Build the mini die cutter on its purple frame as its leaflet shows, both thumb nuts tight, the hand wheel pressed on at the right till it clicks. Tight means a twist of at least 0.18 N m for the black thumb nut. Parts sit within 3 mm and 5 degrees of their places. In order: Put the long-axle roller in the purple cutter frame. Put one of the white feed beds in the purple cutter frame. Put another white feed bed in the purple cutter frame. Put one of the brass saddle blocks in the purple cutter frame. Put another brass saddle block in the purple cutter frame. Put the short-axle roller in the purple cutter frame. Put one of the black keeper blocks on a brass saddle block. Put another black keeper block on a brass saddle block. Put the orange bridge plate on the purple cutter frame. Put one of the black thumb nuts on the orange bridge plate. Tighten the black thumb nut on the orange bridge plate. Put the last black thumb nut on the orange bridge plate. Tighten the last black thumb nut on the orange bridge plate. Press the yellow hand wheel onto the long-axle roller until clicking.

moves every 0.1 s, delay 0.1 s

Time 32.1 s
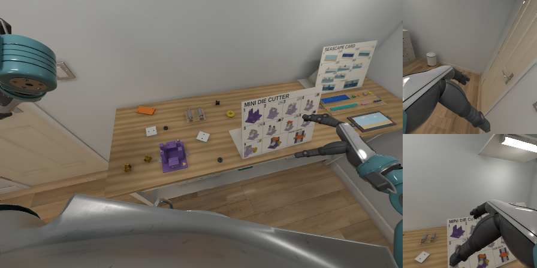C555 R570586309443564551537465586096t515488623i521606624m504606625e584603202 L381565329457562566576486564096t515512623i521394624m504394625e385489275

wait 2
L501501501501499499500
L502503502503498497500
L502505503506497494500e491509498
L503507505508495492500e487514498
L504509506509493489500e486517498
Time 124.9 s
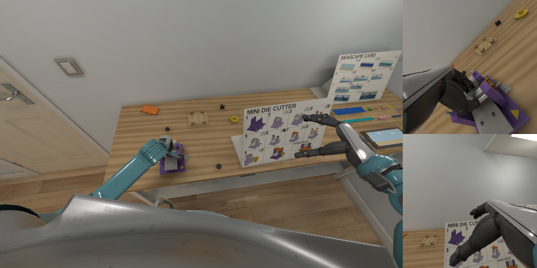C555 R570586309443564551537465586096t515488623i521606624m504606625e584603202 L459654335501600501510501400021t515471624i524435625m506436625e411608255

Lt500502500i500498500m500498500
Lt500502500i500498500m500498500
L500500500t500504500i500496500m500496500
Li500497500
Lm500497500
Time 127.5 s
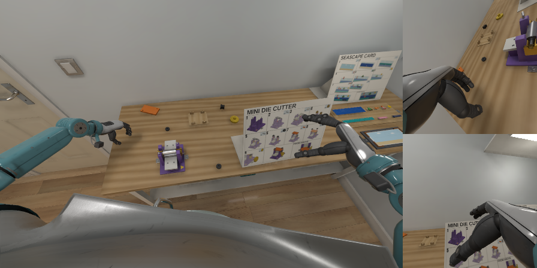C555 R570586309443564551537465586096t515488623i521606624m504606625e584603202 L403647351500600500453500412046t515483624i523423625m506423625e374575264

L491502496
hold
hold
hold
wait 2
L501500500
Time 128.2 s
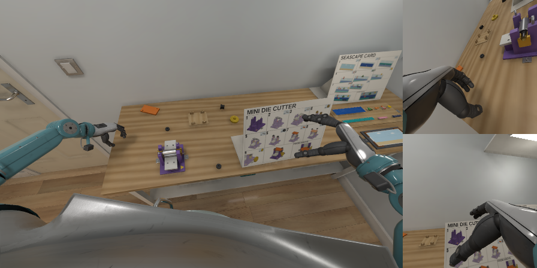C555 R570586309443564551537465586096t515488623i521606624m504606625e584603202 L396648349500600500448500414046t515483624i523423625m506423625e373574263

hold
hold
hold
B501499498
B504499492
B507497483
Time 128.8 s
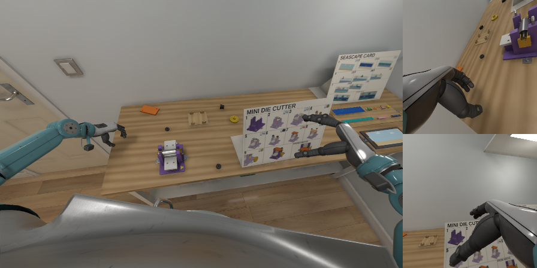C555 R570586309443564551537465586096t515488623i521606624m504606625e585603202 L397648349500600500448500414046t515483624i523423625m506423625e373574263

B511496474
L501500501 B515494465
B518493457
B521492450
B524490443
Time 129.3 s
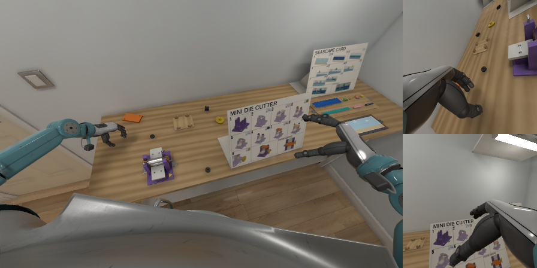C555 R570586309443564551537465586096t515488623i521606624m504606625e584603202 L397648349500600500448500414046t515483624i523423625m506423625e371574260

B527489437
B529488432
B530487428
B531486424
B532486422
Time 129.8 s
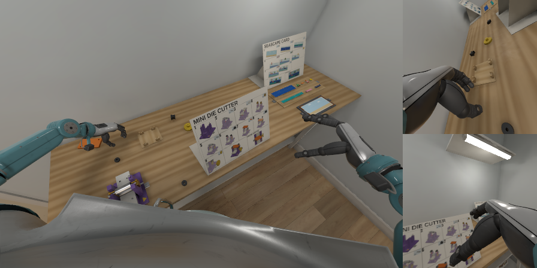C555 R570586308443564551537465586096t515488623i521606624m504606625e584603202 L397648349500600500448500414046t515483624i523423625m506423625e371574258

B533486421
B533485420
B533485420
B532486422
B531487425
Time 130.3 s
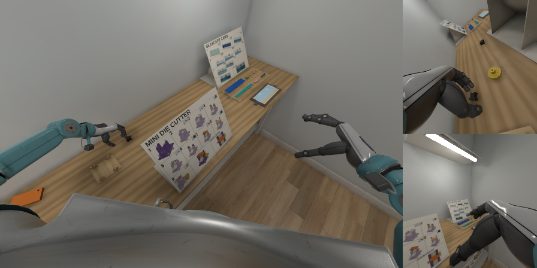C555 R570586308443564551537465586096t515488623i521606624m504606625e584603202 L397648349500600500448500414046t515483624i523423625m506423625e371574258

B530487429
B528488433
B526489439
B523491445
B520492452
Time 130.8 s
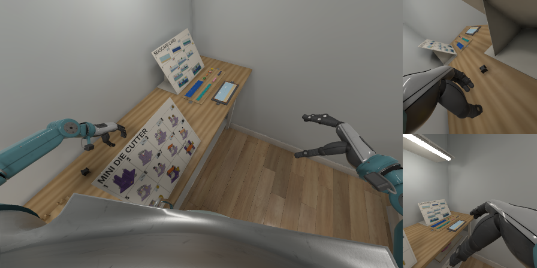C555 R570586308443564551537465586096t515488623i521606624m504606625e584603202 L397648349500600500448500414046t515483624i523423625m506423625e371574259

B517493459
B514495467
B510496476
B506498485
hold
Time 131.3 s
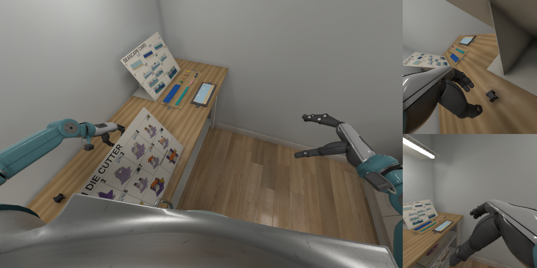C555 R570586308443564551537465586096t515488623i521606624m504606625e584603201 L397648349500600500448500414046t515483624i523423625m506423625e372574262

hold
hold
hold
hold
hold
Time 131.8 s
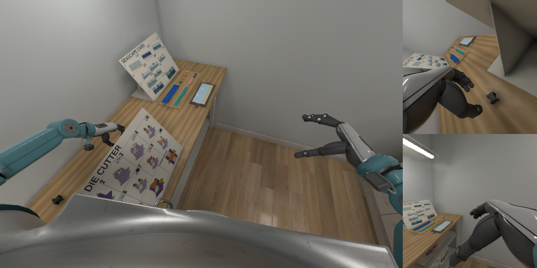C555 R570586309443564551537465586096t515488623i521606624m504606625e584603202 L397648349500600500448500414046t515483624i523423625m506423625e373574263

hold
L505512500500501500500
L510521500500502500500
L509517500
hold
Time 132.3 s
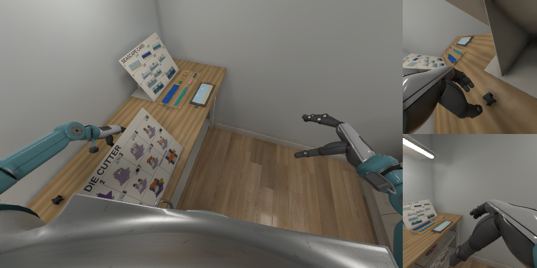C555 R570586309443564551537465586096t515488623i521606624m504606625e584603201 L399653349500600500447500415046t515483624i523423625m506423625e375577264

L500501500
hold
hold
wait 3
L499500499
hold
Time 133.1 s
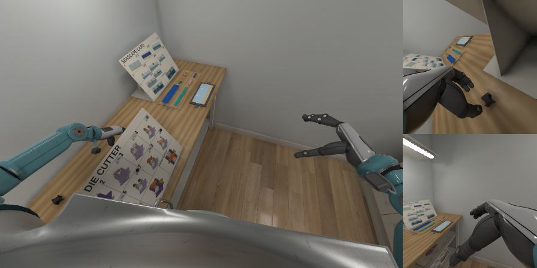C555 R570586309443564551537465586096t515488623i521606624m504606625e584603202 L400654349500600500447500415046t515483624i523423625m506423625e376578264

hold
hold
L502506500500501500500
L504513499500502500500
L506519498500503500500
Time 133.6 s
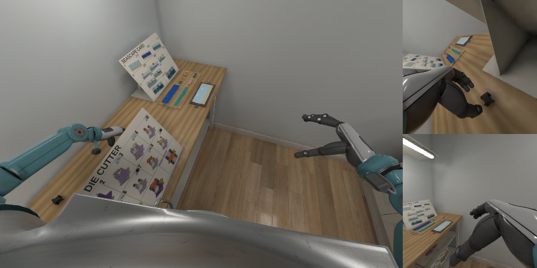C555 R570586309443564551537465586096t515488623i521606624m504606625e584603202 L400656348500600500446500416046t515483624i523423625m506423625e376579264

L506522498500503500500
L505522498500502500500
L502518499
L500513500
L500509500
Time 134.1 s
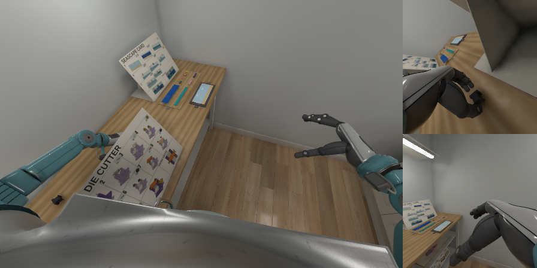C555 R570586309443564551537465586096t515488623i521606624m504606625e584603202 L402666347500600500443500418046t515483624i523423625m506423625e382585266

hold
hold
hold
Lt500495500i500505500m500505500
hold
Lt500495500i501505500m500505500
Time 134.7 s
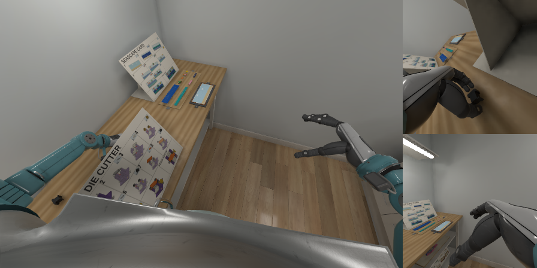C555 R570586309443564551537465586096t515488623i521606624m504606625e584603202 L402668348500600500443500418044t515483624i523424625m506424625e383587266

Lt500496500i500505500m500505500
Lt500496500i500505500m500505500
Li500505500m500505500
Lt500496500i500505500m500505500
Lt500496500i500505500m500505500
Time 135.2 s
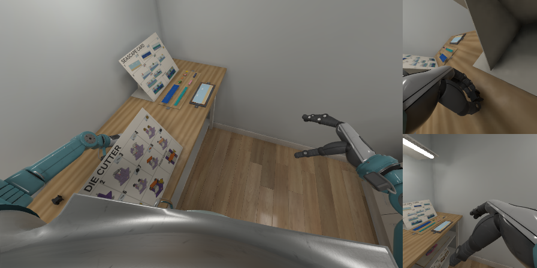C555 R570586309443564551537465586096t515488623i521606624m504606625e584603201 L402668348500600500443500418029t515476624i524433625m506433625e383587266

Lt500496500i500505500m500505500
Lt500499500i500505500m500505500
Lt500494499i500503499m500502499
Lt502482495i499507497m500507496
Lt503470489i498512495m499511494
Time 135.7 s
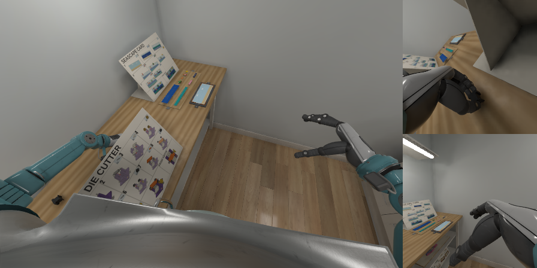C555 R570586309443564551537465586096t515488623i521606624m504606625e584603202 L402668348500600500443500418022t515475625i524438626m506438626e383587266

Lt503469488i498514495m499513494
Li497515495m499514494
hold
hold
L500489500i498516494
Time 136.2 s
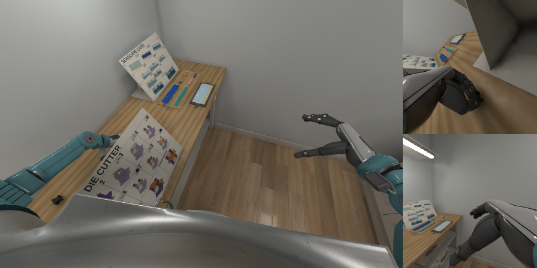C555 R570586309443564551537465586096t515488623i521606624m504606625e584603202 L402668348500600500443500418019t515471624i523437625m506438625e383587266

L500477500500500499500
L499467500497500496500
L499463501495500493500
L498463502493500490500
L498467502492501487500
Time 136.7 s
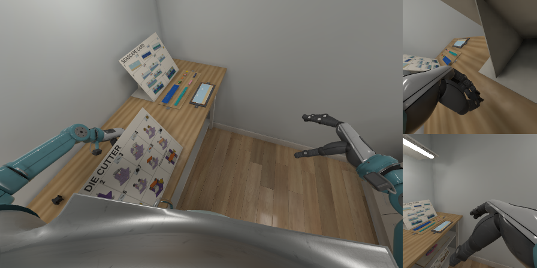C555 R570586309443564551537465586096t515488623i521606624m504606625e584603202 L402655348505600497443500418019t515471624i523438625m506438625e377580265

L498470502491501486500
L498471501491500487500
L498473501492500488500
L498477501493500490500
L499483501495500493500
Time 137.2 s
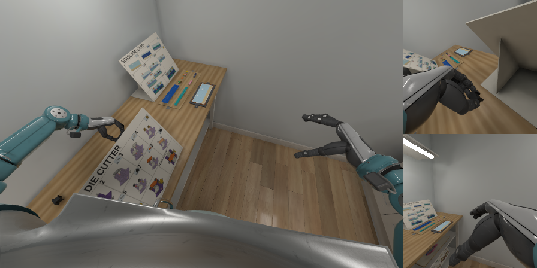C555 R570586309443564551537465586096t515488623i521606624m504606625e584603201 L402640348525595482443500418019t515471624i523438625m506438625e376576270

L499489501496500495500
hold
L500499500
hold
hold
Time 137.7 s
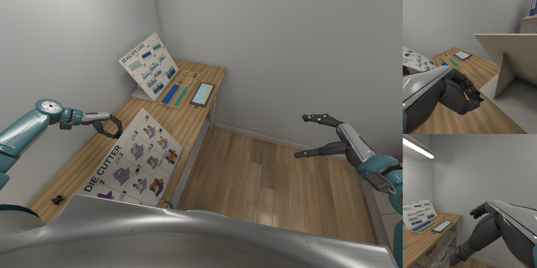C555 R570586309443564551537465586096t515488623i521606624m504606625e584603201 L402633348535591476442500418019t515471624i523438625m506438625e377575273

hold
B498501505
B494502513
B490503522
B486504530
B483505539
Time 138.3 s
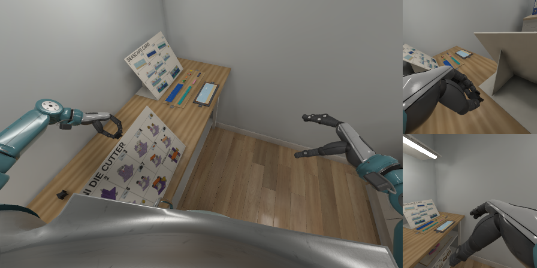C555 R570586309443564551537465586096t515488623i521606624m504606625e584603201 L402633348534591475442500418019t515471624i523438625m506438625e376575272

B479506547
B476507554
B473508560
B470508566
B468509570
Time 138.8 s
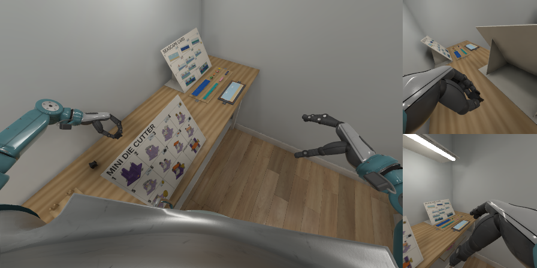C555 R570586309443564551537465586096t515488623i521606624m504606625e584603202 L402633348535591476442500418019t515471624i523438625m506438625e375575268

B467509574
B466509577
B465509579
B464509580
B464509580
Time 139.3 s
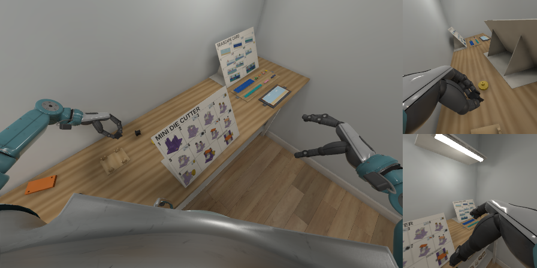C555 R570586309443565551537465586096t515488623i521606624m504606625e585603201 L402633348535591476442500418019t515471624i523438625m506438625e377575273

B465510578
B466510576
B467509573
B469508569
B472507563
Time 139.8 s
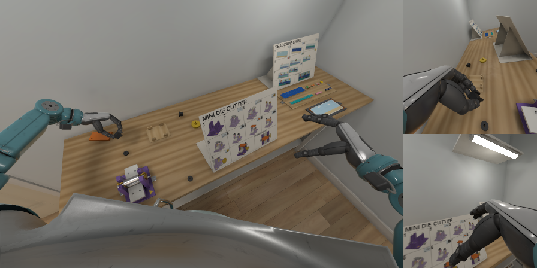C555 R570586309443565551537465586096t515488623i521606624m504606625e585603201 L402633348535591476443500418019t515471624i523438625m506438625e377575273

B474507557
B477507550
B481506543
B485505535
B488504527
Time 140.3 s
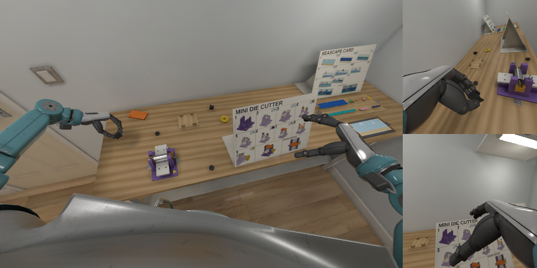C555 R570586309443565551537465586096t515488623i521606624m504606625e585603202 L402633348535591476442500418019t515471624i523438625m506438625e377575273

B492502518
B496501509
hold
hold
hold
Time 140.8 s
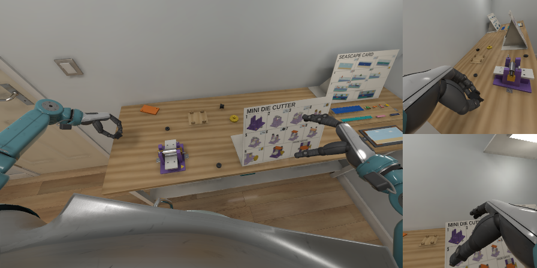C555 R570586309443564551537465586096t515488623i521606624m504606625e584603202 L402633348535591476442500418019t515471624i523438625m506438625e377575273

hold
L502500499500501500500
L512500499501504502500
L524500498502508504500
L535499496503512506500
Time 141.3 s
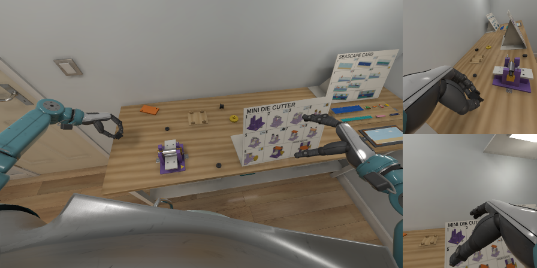C555 R570586309443564551537465586096t515488623i521606624m504606625e584603202 L404633348533591475440500420019t515471624i523438625m506438625e377575273

L542499494503514507500
L546499494504515507500
L547500494504516507500
L547500494504516507500
L547499493505516506500
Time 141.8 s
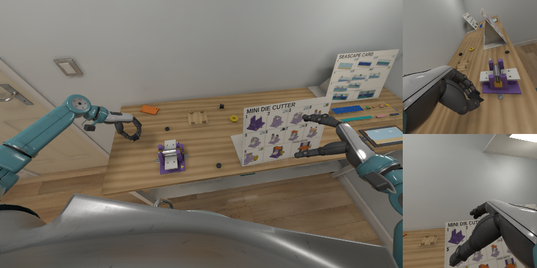C555 R570586309443564551537465586096t515488623i521606624m504606625e584603202 L425633344514596475422496438019t515471624i523438625m506438625e379577275

L547499493506516506500
L547500493506515506500
L547500493506515505500t502471489
L547499493506516505500
L547500493507516505500
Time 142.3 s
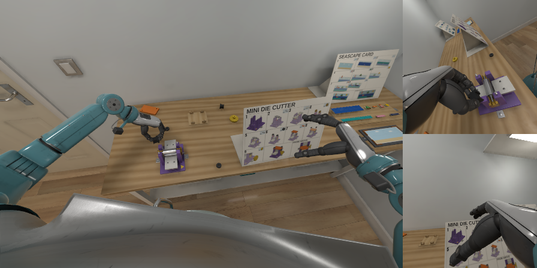C555 R570586309443564551537465586096t515488623i521606624m504606625e584603202 L447633341498599483409491459019t515471624i523438625m506438625e388582282

L546501493507515505500
L539508493506513504500
L530514495505510503500
L516517497
L505515499
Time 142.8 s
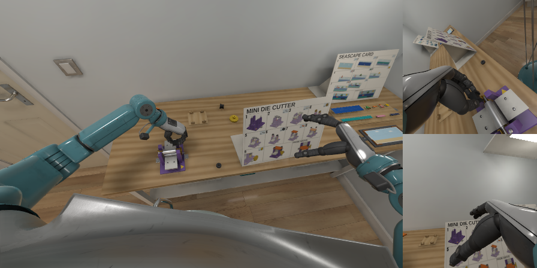C555 R570586309443564551537465586096t515488623i521606624m504606625e584603202 L471636337486599498402486485019t514471624i523438625m506438625e401588289

L500510500
hold
hold
hold
hold
L500500500500501500500
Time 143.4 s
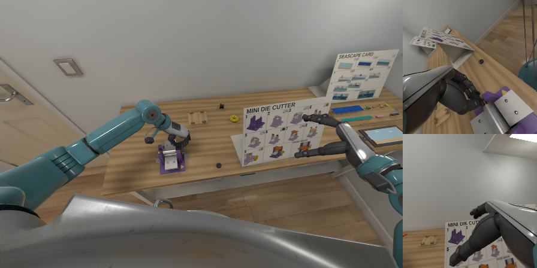C555 R570586309443564551537465586096t515488623i521606624m504606625e584603201 L472640337486599498402486486019t514471624i523438625m506438625e403589289

L500502499
L501504499499502499500
L500504499
L500503500
L498502499500500498500
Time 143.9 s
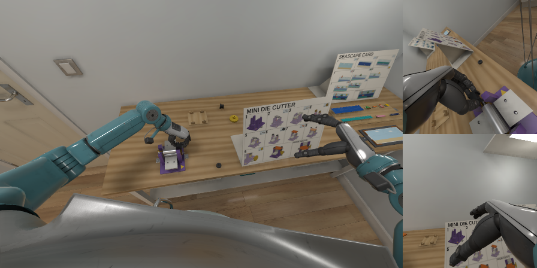C555 R570586309443564551537465586096t515488623i521606624m504606625e584603202 L472642337487599498402487488019t514471624i523438625m506438625e403590289

L496502499501500496500
L496502499501500494500
L497502499501500493500
L497503500501500493500
L498505500501500494500
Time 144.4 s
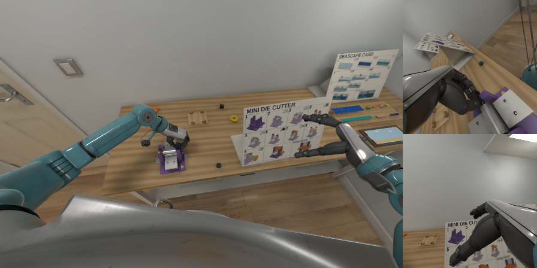C555 R570586309443564551537465586096t515488623i521606624m504606625e584603202 L471643336494600499401494488019t514471624i523438625m506438625e400590286

L499506500
L500506500
L500506500
L500505500
L500505500
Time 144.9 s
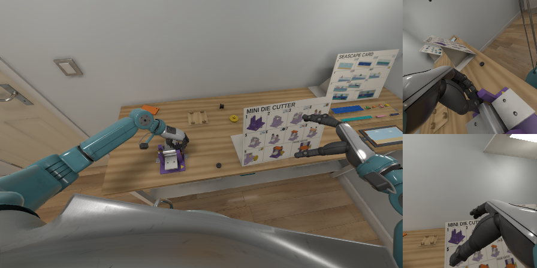C555 R570586309443564551537465586096t515488623i521606624m504606625e584603201 L471646336500600500401500488019t514471624i523438625m506438625e399591284

L500505500
hold
hold
Lt502478493i498512496m500511496
Lt501492498i500504499m500504499
Lt500501500i500499500m500499500
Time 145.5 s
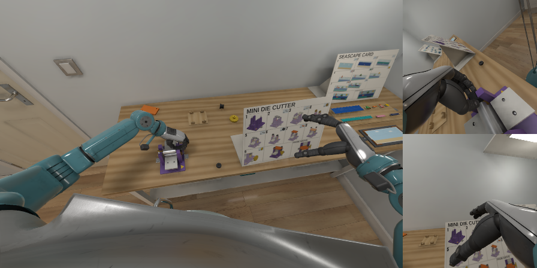C555 R570586309443564551537465586096t515488623i521606624m504606625e584603202 L471647336500600500401500488019t514471624i523438625m506438625e400592283

Lt500501500i500499500
Lt500501500i500498500m500498500
Lt500502500i500498500m500498500
Lt500505500i500494500m500494500
hold
Lt501502500
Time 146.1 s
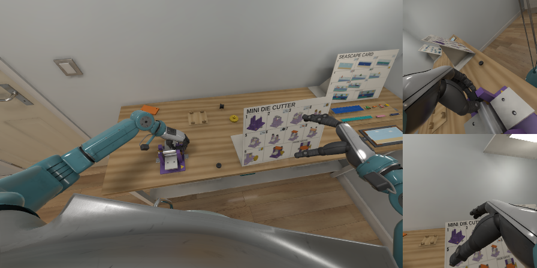C555 R570586309443564551537465586096t515488623i521606624m504606625e584603201 L471647336500600500401500488027t514475624i524434625m506434625e400592283

hold
hold
Lt500499500
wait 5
L501500501
hold
L500500500
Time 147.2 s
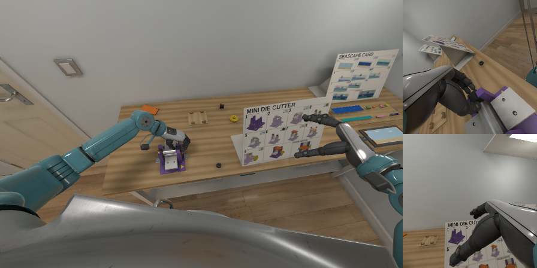C555 R570586309443564551537465586096t515488623i521606624m504606625e584603202 L471647337500600500401500488032t515477624i523430625m506430625e400592284

hold
L499498500t500503500i500497500m500497500
L499488500t500507500i500493500m500493500
L497477501499500499500t500506500
L488470503494499499500
L477468505488498498500
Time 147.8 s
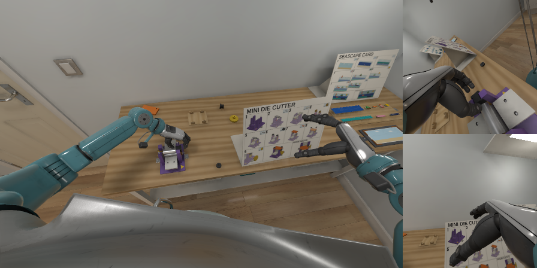C555 R570586309443564551537465586096t515488623i521606624m504606625e584603201 L471642337501600499401501488043t515482624i524424626m506424625e399590284

L470468507485497498500
L466470508485496498500
L465470508486496497500
L464471508487497497500
L462477512488497498500
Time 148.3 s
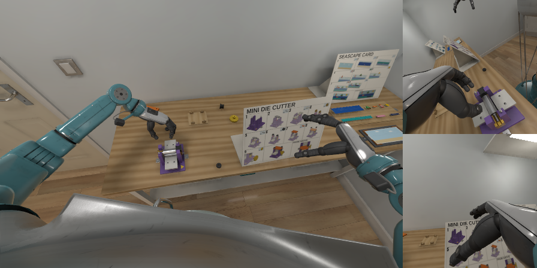C555 R570586309443564551537465586096t515488623i521606624m504606625e584603201 L457627339504597478402501483045t515483624i524423626m506423625e393581289

L461485516490497499500
L464493518493497499500
L469498518495497499500
L477500514496498500500
L486501509498499500500
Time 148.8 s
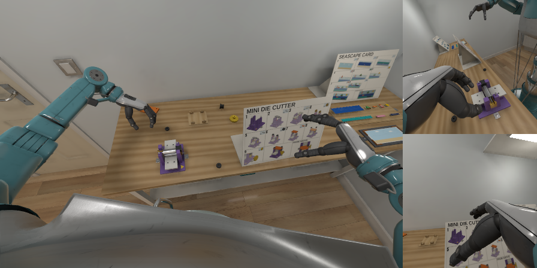C555 R570586309443564551537465586096t515488623i521606624m504606625e584603201 L436618347510591461403501476045t515483624i524423626m506423625e393575295

L494501504
L498500502
hold
hold
B501500499
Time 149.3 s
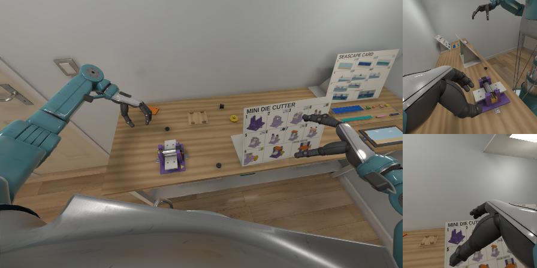C555 R570586309443564551537465586096t515488623i521606624m504606625e584603202 L432618350511591459403501475045t515483624i524423626m506423625e394573297

B505497493
B511493481
B519488467
B527483454
B533479444
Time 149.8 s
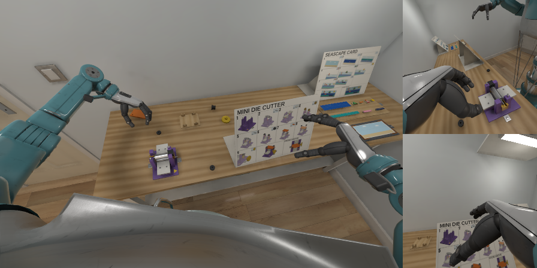C555 R570586309443564551537464586096t515488623i521606624m504606625e585603202 L433618350511591459403501475045t515483624i524423626m506423625e395573298

B537476436
B540474431
B542473428
B542472428
B540473430
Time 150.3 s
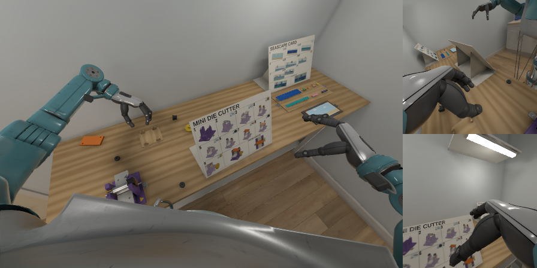C555 R570586308443564551537465586096t515488623i521606624m504606625e583603202 L433618350511591459403501476045t515483624i524423626m506423625e391573292

B537476435
B533479443
B527483453
B520487465
B513492478
